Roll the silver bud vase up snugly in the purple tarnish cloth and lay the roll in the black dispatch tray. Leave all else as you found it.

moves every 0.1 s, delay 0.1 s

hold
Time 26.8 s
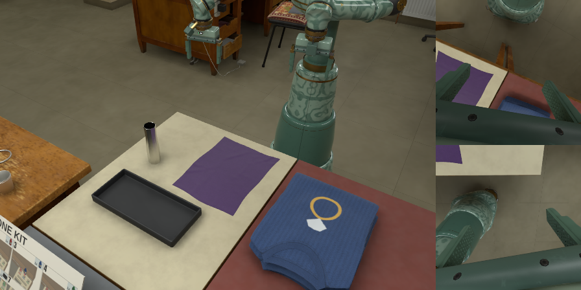C540 R486665572500600499406500535110e484573635 L578658533501600500594500465110e644606561

Le502500495
Le505499487
Le507498482
hold
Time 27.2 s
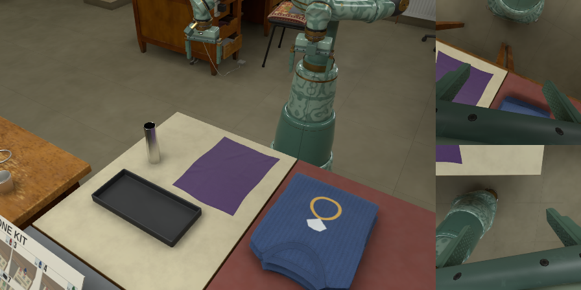C540 R486666572500600499406500535110e484573635 L577658533501600500594499465110e645605557

hold
hold
hold
B502499498
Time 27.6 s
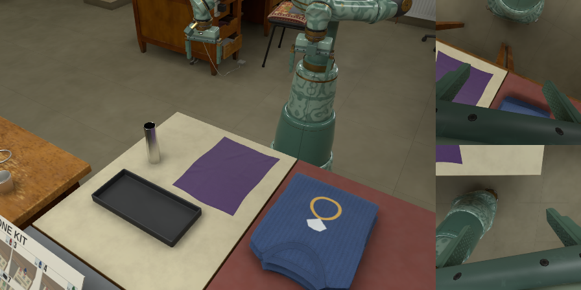C540 R486665572500600499406500535110e484573635 L577658533501600500594500465110e646605556

B506497494
B512494488
R499500499 L499500499 B517491483
B522488478
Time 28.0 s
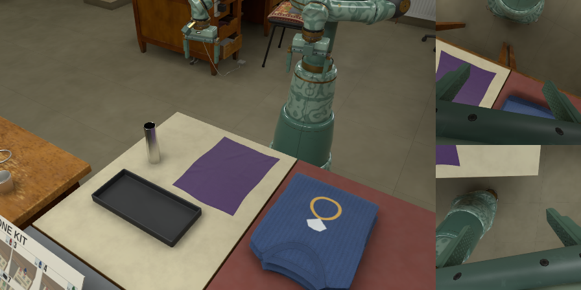C540 R481665572500600499408500538110e481573635 L570658530500600500592500461110e641605551

B526486474
B529484471
B530483470
B531482469
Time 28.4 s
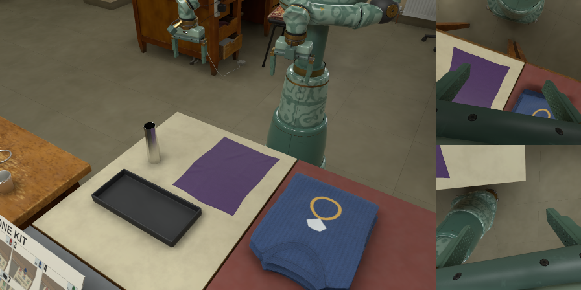C540 R469665573500600499411500545110e474573637 L556658524501600500589500454110e626605539

B531483469
B530484470
B527485472
B524487476
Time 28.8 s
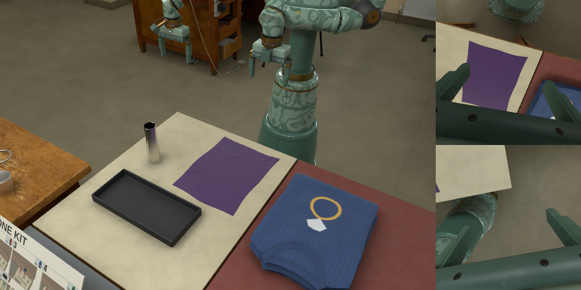C540 R456665576500600499415500553110e467573639 L538658520501600500584499446110e609605528

B520489480
B515492485
B509495491
B504498496
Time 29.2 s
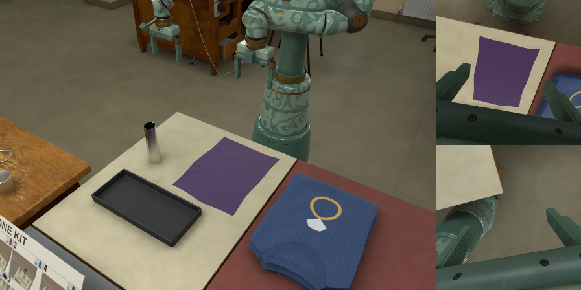C540 R449666578500600499418500557110e463573640 L528658518501600500582499443110e600605523

hold
hold
hold
hold
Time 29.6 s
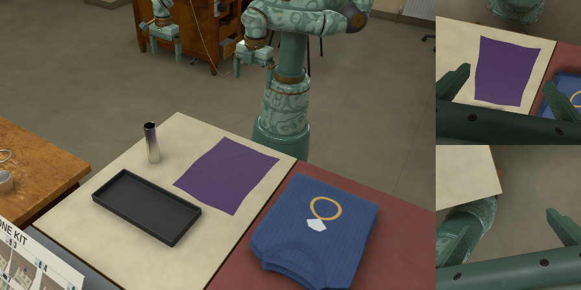C540 R450665578500600499418500557110e463573640 L528658518501600500582500442110e600605523

hold
R499488489495498502500 L508487484500516500496
R498477478490495504496 L516475469500532500500
R498472474489494504500 L520470462500538500496
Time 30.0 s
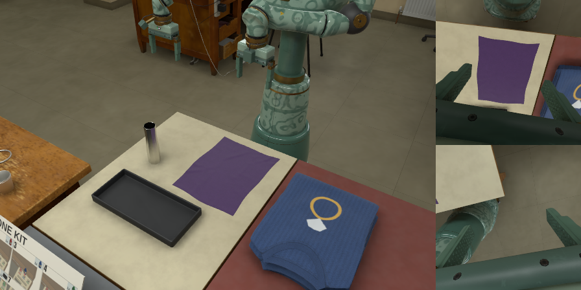C540 R449661574497600492416502554106e462571641 L531653512500600500567500426106e603604518

R498473473489494504500 L520470461500538500500
R497473473488494504500 L518470461500538500496
R497473474488494504496 L518470462500538500500
R497472474488494504500 L518470462500538499496
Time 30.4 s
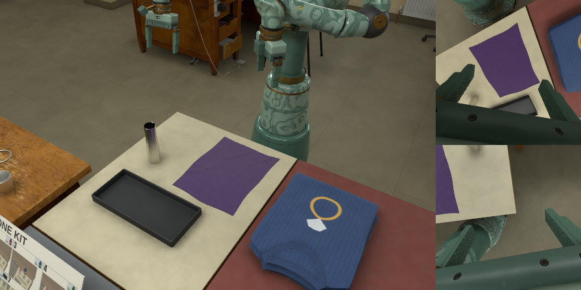C540 R447649562492596475411505546102e460567643 L539640495500600500517500401098e610600503

R497472474488494504500 L518470462500538499500
R497472474489494504500 L517470463500538500496
R497472474489494504496 L516470464500538500500e515475464
R498471473488495504500 L514471466499538500496e514471463
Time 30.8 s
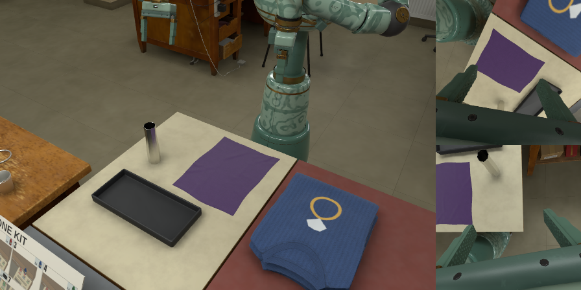C540 R446637551490590458407507537098e458564643 L546627479500600500460500408090e616591488

R498471474488495504500 L513471467499537500500e513470467
R498472475488494504500 L513471468500537499496
R498472475488494504496 L512470467500538499500e508473477
R497471474488494504500 L510470468500538500496e507473479
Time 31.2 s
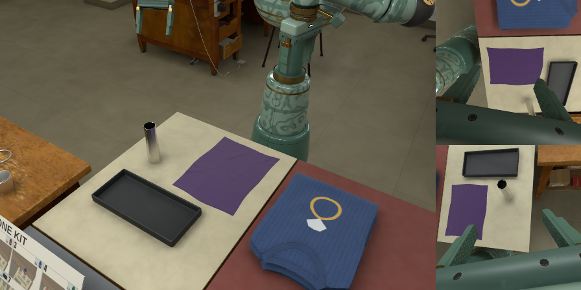C540 R445624540489581442404507528094e457563642 L552615465500600500417500444082e620579475

R498471474488494504500 L509471469500538500500e506473481
R498471475488494504500 L508471470500538500496e504474483
R498471475488494505496 L508471470500538500500e504474484
R498471475488494504500 L508471470500538500496e503474486
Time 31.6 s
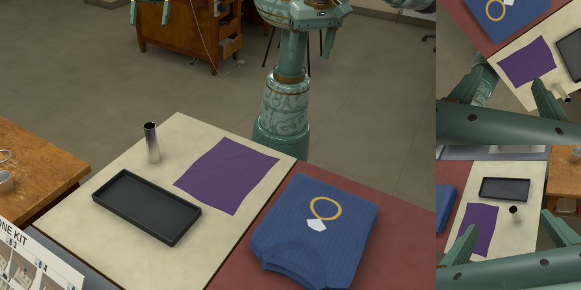C540 R444610527490567426401504517090e456563640 L556601450500600500400500504070e623568468

R498470474488495504500 L508471470499538500500e502475488
R498470475488495504500 L508470470499537500496e501474489
R499473477489495504500 L507473473500535500500e500476490
R500483486493496502500 L505482483500522500496e500485494
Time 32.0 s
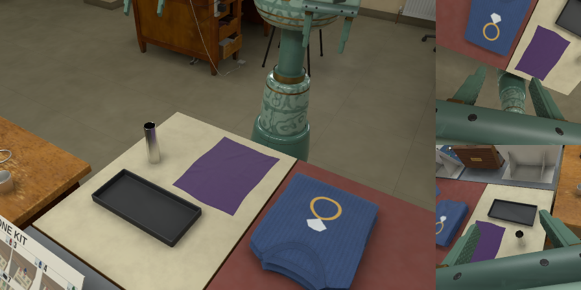C540 R443599518492555417400501510090e455565636 L559590439500600500413500550066e623557463

R500494496498499501497 L502494494500508500500e500495498
R500499501500500500497 L500499500499501500496
R500500501
L500500501500500500496
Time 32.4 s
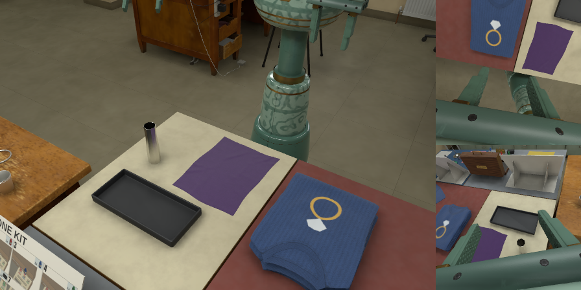C540 R443598517493553416400500508087e455565636 L559588437500600500417500556058e623555462

hold
L500500500500500500496
hold
L501499501500500500496
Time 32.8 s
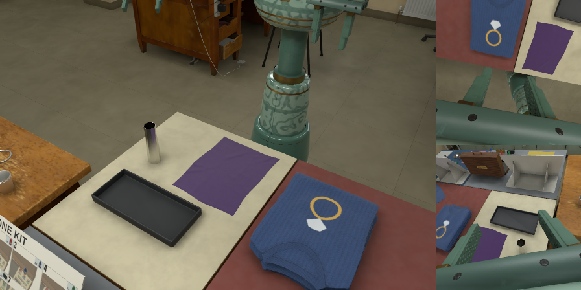C540 R443598517493553416400500508087e455565636 L559588437500600500417500556050e623555462

hold
L500500501500500500496
L500500500
L500500500500500500496
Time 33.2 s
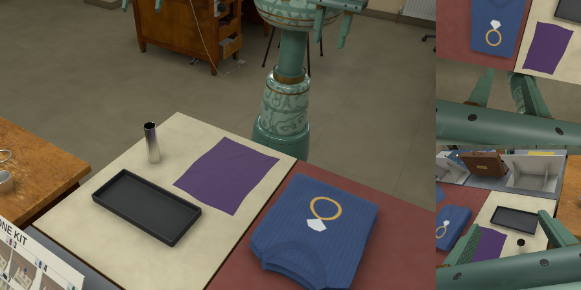C540 R443598517493553416400500508087e455565636 L559588437500600500417500556042e623555462

R501501500 L500501500
R501503501e500503501 L500504501500500500496e502501499
R500507501e499505501 L501507501e503502498
R500510500e498508500 L501510500500500500496e503505498
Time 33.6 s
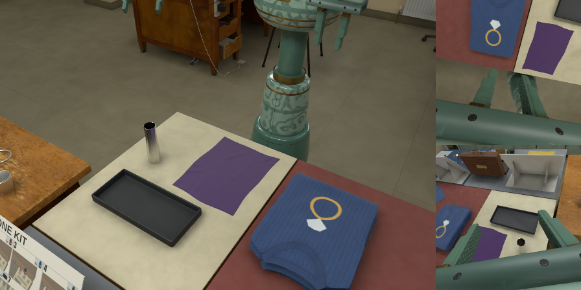C540 R443600517493553416400500508087e454567636 L559590437500600500417500556034e624556462

R500513500e498511500 L500513499e503508498
R500517500e498514501 L500516499e502512498
R500519500e498517500 L500519500e502516499
R500522500e499519500 L500522501e502518499
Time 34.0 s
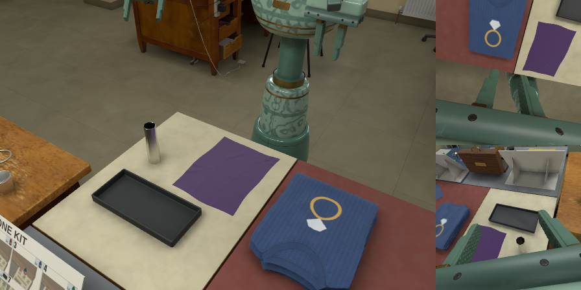C540 R443608517493553416400501508087e454573636 L559599437500600500417500556030e624561461

R501525501e500520500 L501525501e503520500
R501525501e500520500 L501525501e502520500
R500522500e500520500 L500523500e502519500
R500519500e499518500 L500519500e501517499
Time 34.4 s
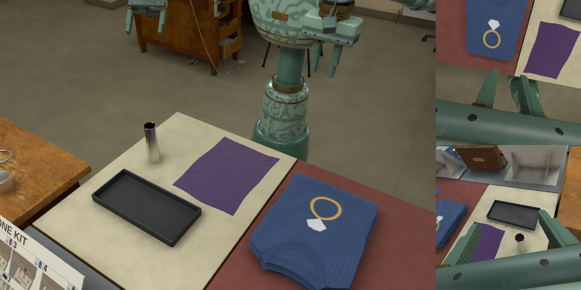C540 R443617517493553416400500508087e454581635 L559608437500600500417500556030e625569461

R500518500e499517500 L500518500e501517499
R500519500e499518500 L501519500e501518499
R500521501e499519500 L501520500e501518499
R501520501e499519501 L500520501e501518499
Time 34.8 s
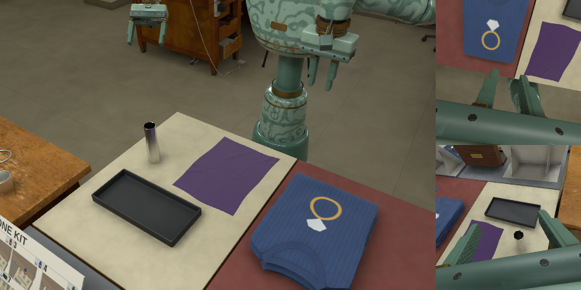C540 R443626517493553416400500508087e453589635 L559617437500600500417500556030e625577461

R501520500e499519500 L500520500e501519499
R500519500e499519500 L500519500e501519499
R500521500e499520500 L500521500e501519499
R500520500e499519500 L500521501e501519499
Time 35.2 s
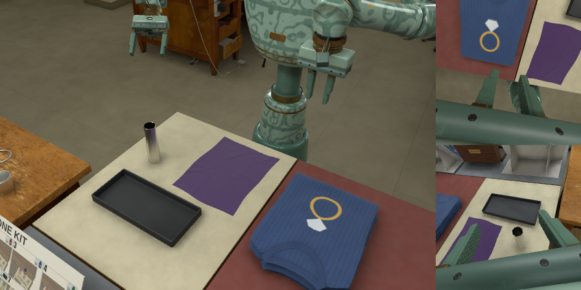C540 R443636517493553416400500508087e453598635 L559627437500600500417500556030e626585460

R500519500e499518500 L501520501e501519499
R500519500e499518500 L500519500e501518499
R501520500e499519500 L500519500e500518499
R500520501e499518500 L500519500e501519499
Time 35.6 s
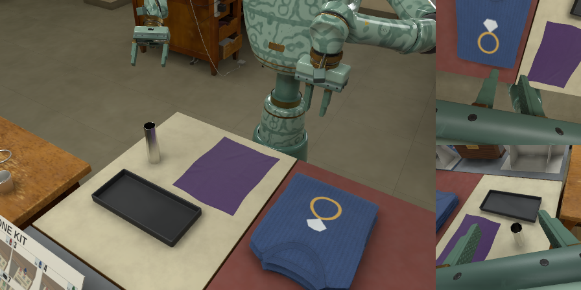C540 R443644517493553416400500508087e452606635 L559634437500600500417500556030e626593460

R500520501e499518500 L500519500e501519499
R500520500e499518500 L500520500e501519498
R501520500e499519500 L501520500e501518498
R500519500e499518500 L501520500e501519498
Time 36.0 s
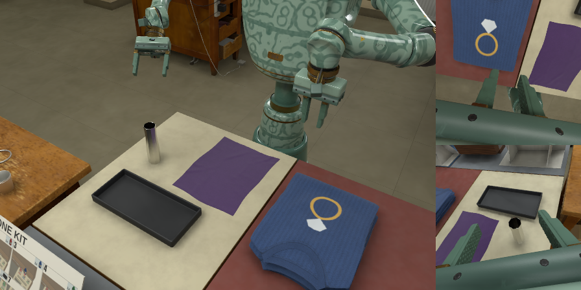C540 R443653517493553416400500508087e452614635 L559643437500600500417500556030e626601459

R500519501e499518500 L500519501e501519498
R500519500e498518500 L500519501e501519498
R500521500e498519500 L500521500e501520498
R501520500e498519500 L500521500e501520498
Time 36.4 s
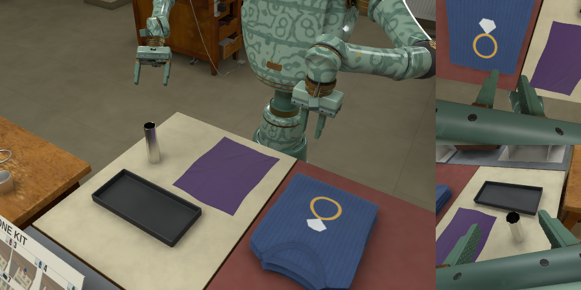C540 R443661517493553416400500508087e451622635 L559652437500600500417500556030e627610458

R501521500e499519500 L500521500e501520498
R500520500e499518500 L501519500e501519498
R500518501e498517500 L501518500e501518497
R500520501e498518500 L500521500e501519497
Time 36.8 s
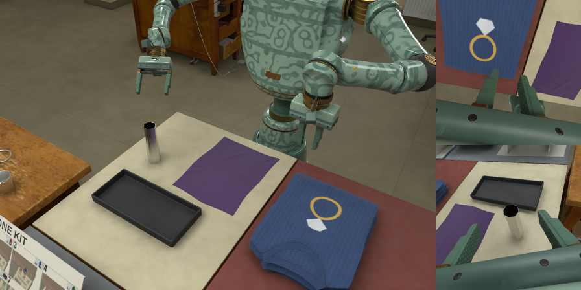C540 R443670517493553416400500508087e451629635 L559661437500600500417500556030e627618457

R500522500e498519499 L500522501e501520497
R500520499e498518499 L500520500e501520497
R500519500e498517499 L500519500e500519497
R501518500e498516500 L500518500e501518497
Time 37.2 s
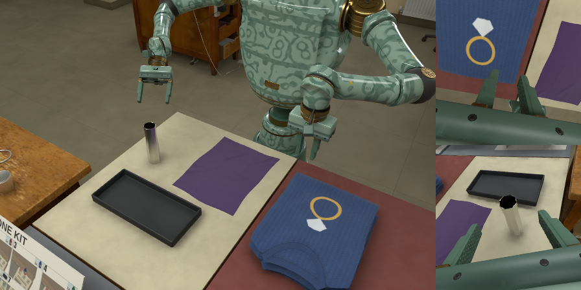C540 R443679517493553416400500508087e450637635 L559670437500600500417500556030e628627456

R501518500e498516500 L500518501e501518497
R500519501e498516500 L501519501e501518497
R500519501e498516500 L501519500e501518497
R500518500e497516499 L500518500e501517496
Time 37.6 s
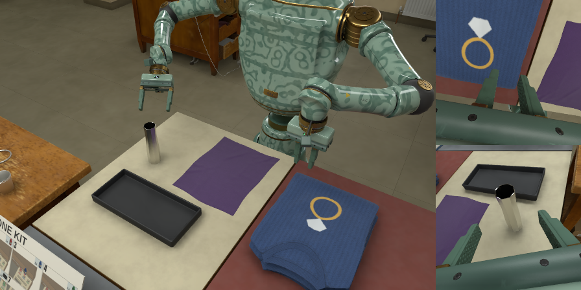C540 R443687517493553416400500508087e449644635 L559678437500600500417500556030e628634455

R500518500e497516499 L500518501e501518496
R500518500e497515499 L500518501e501518496
R500515500e496513499 L500515500e501516496
R501511500e496510500 L501512500e501513496
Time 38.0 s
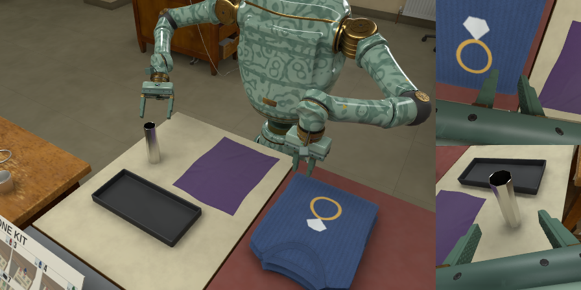C540 R443695517493553416400500508087e447650634 L559685437500600500417500556030e628642453

R501508500e498507500 L501508500e501508497
R500505501e499503500 L500504500e501504499
Re500501500
L501501501
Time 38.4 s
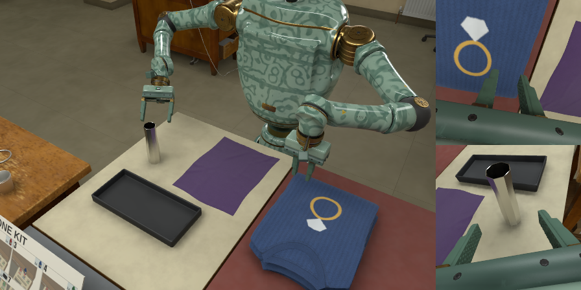C540 R443697517493553416400500508087e447652634 L559688437500600500417500556030e629644452

hold
hold
hold
R499507489
R498515477
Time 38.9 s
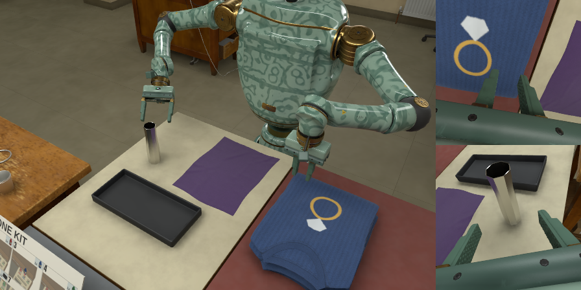C540 R443698515493553416400501508087e447655633 L559688437500600500417500556030e629644452

R498518472500500501500
R498517473500501501497
R498517474
R498516475499500500496 L500500501
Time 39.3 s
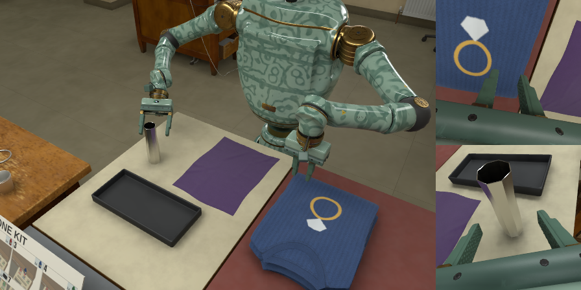C540 R442706503493553416400500509084e449670622 L559688437500600500417500556030e629644452

R498513479
R499510484500500500496
R500505492
R500502498500501500496
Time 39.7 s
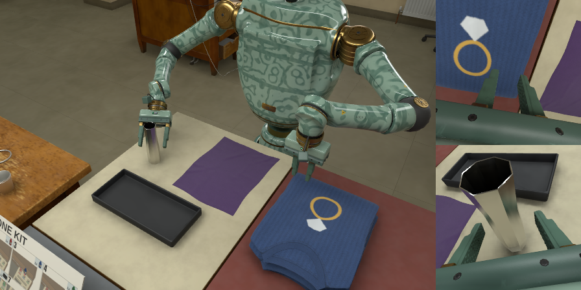C540 R442710496493553415400500508072e450675615 L559688437500600500417500556030e629644452

hold
R500500501500500500496
hold
R500499501500500500496
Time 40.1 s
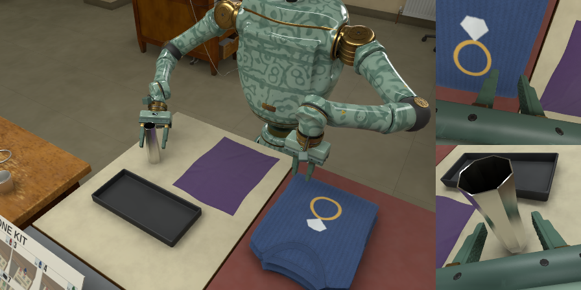C540 R442710496493553415400500509068e451676615 L559688437500600500417500556030e629644452

hold
R500500500500500501496
hold
R500500500500500500496
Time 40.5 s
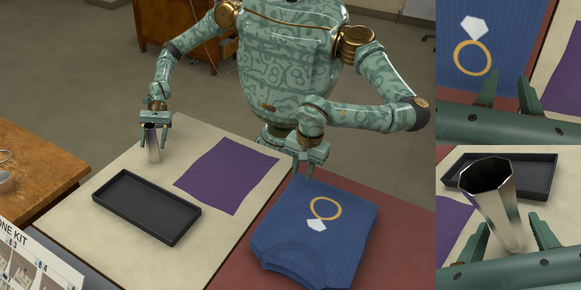C540 R442710496492553415400499509060e451676615 L559688437500600500417500556030e629644452

hold
R500499501500500500496
hold
R501500500500500500496
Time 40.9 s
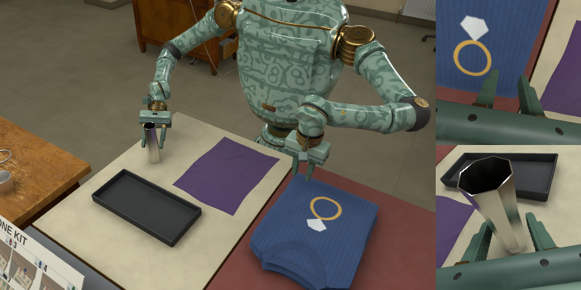C540 R442710496492553415400499509052e451676615 L559688437500600500417500556030e629644452

R501500500
R500500500500500500496
hold
R500499501500500500496
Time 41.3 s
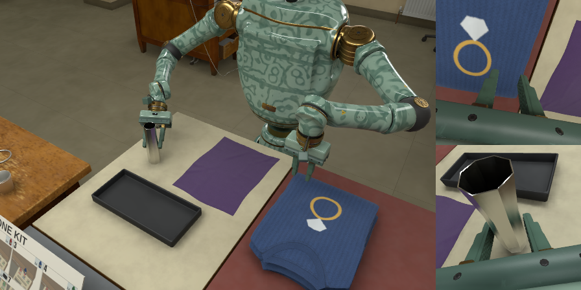C540 R442710496492553415400500509044e451676615 L559688437500600500417500556030e629644452

hold
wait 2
R501499500500500500496
R501496500
R501481500502499501500
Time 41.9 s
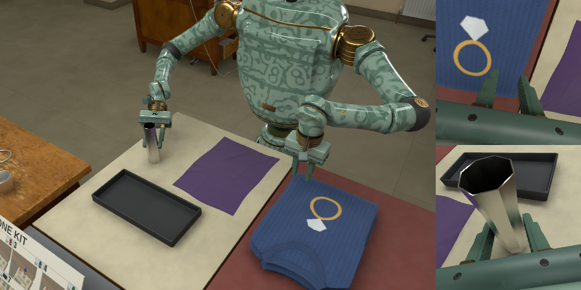C540 R442710496492553416400500509043e451676615 L559688437500600500417500556030e629644452

R503465500505497502500
R514463497511493505500
R527473494518489508500
R538490491524487511500
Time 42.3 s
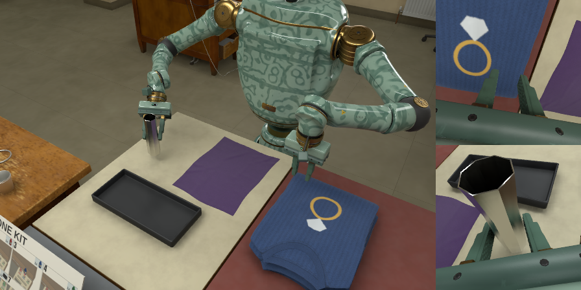C540 R447697494495565425400492499043e444669608 L559688437500600500417500556030e629644452

R546504489527485513500
R548510488529483513500
R548510488529483513500
R548510488529483513500
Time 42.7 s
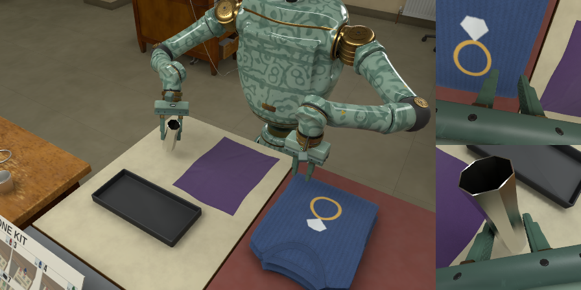C540 R464700490495587452406480474043e445667580 L559688437500600500417500556030e629644452

R548510488529483514500
R547508488529483514500
R546507488528484513500
R545508488528484513500
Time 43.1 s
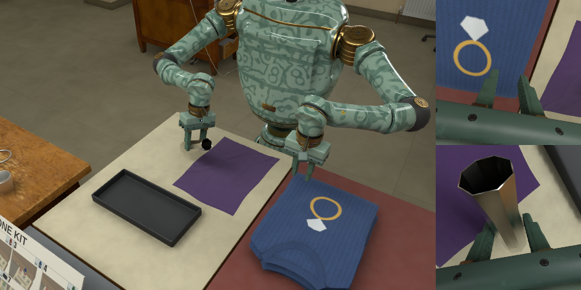C540 R487705485480598495422481440043e457659548 L559688437500600500417500556030e629644452

R543510488527484513500
R536516491524485512500
R527524494521488510500
R514531498515492507500e548512484
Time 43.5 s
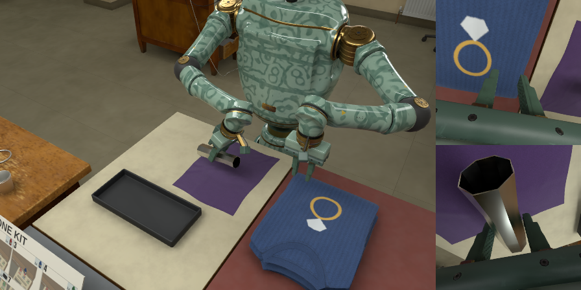C540 R501711481462590522438493422043e483654527 L559688437500600500417500556030e629644452

R504532501509494504500
R500521502504497501500
hold
hold
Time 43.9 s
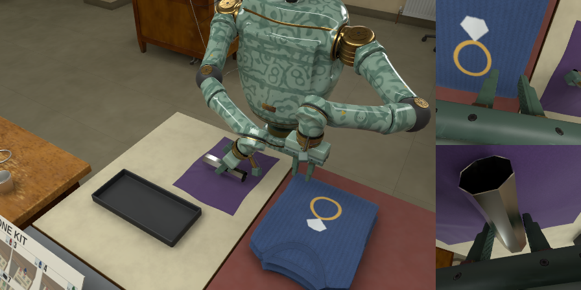C540 R503721481456585530444500417043e492659526 L559688437500600500417500556030e629644452

R500500501
hold
hold
R500501500
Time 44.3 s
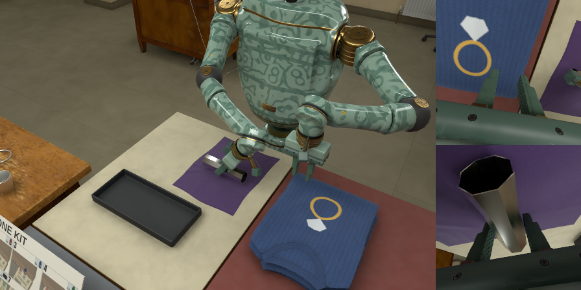C540 R503721481456585530444500417043e492659526 L559688437500600500417500556030e629644452

R500503500
R501505500
R501505500
R500504501
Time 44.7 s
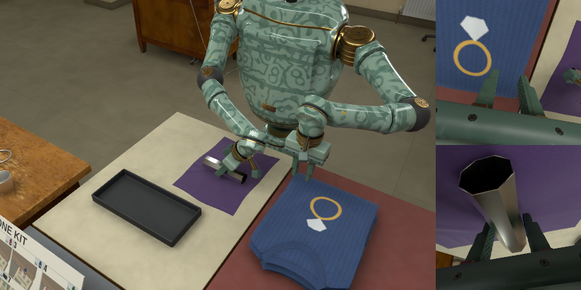C540 R503723480456585530444500417043e493660526 L559688437500600500417500556030e629644452

R500504501
R500499500
hold
hold
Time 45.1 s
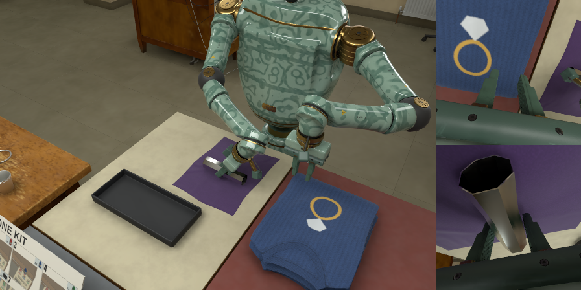C540 R503724480456585530444500417043e493660526 L559688437500600500417500556030e629644452

R500499501
hold
hold
R500499500500500500518
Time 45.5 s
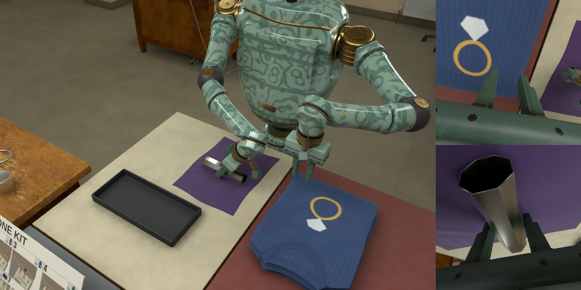C540 R503724480456585530444500417043e493660527 L559688437500600500417500556030e629644452

hold
R500500501
R500500501
hold
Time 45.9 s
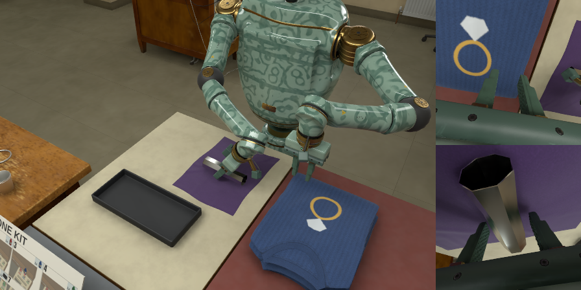C540 R503724481456585530444500417061e493660527 L559688437500600500417500556030e629644452

R505488496500499500500
R513471490500498500496
R508467486501490496500 L488504500
R493475484502477490496 L469512498
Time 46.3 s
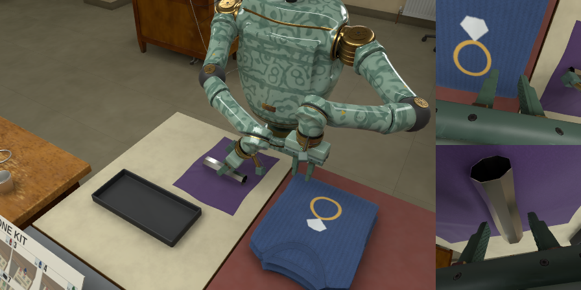C540 R506713476456586526454503412054e494655524 L556689437500600500417500556030e627645452

R477487486502468487500 L455518497
R469496489502466486496 L450519497
R469500491502465486500 L451519497
R470501491502465486496 L453519497
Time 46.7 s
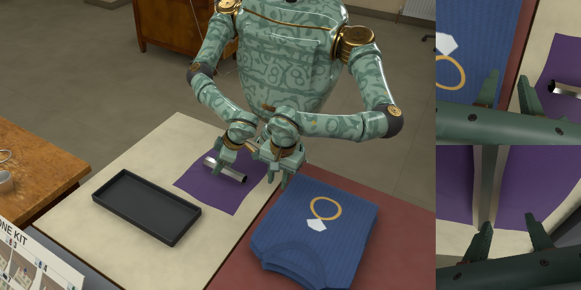C540 R495711471465593511497511401050e481659530 L537697436501600501417500556030e607650452

R470501492503465486500 L453519497
R470500492503465486496 L452519497
R470500492502464486500 L455521499
R471500493502464486496 L461524503
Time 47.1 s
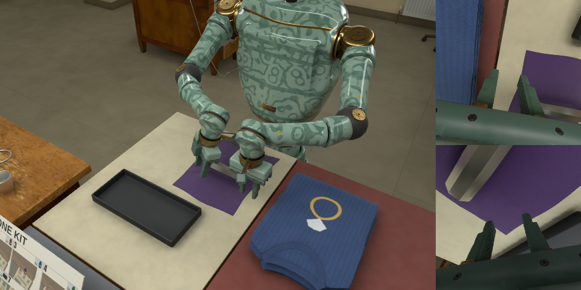C540 R482712467482598501549510414042e472662537 L518706434501600501417500556030e586654457

R473506493502466487500 L468527506
R474515492501470488496 L475529509
R481524492501479491500 L479531511
R490530493500490496496 L481531512
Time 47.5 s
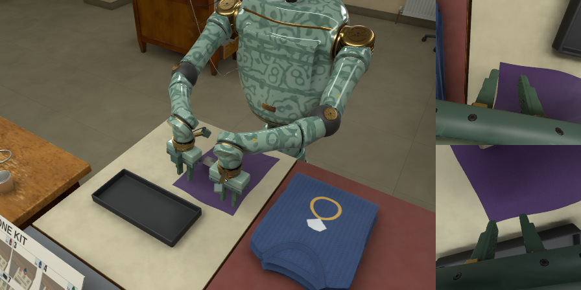C540 R471718464500600500581500442034e471662537 L506718438501600501417500556030e572658465

R497524496 L486523509499500501500
R500511499 L494509504
L499501501
hold
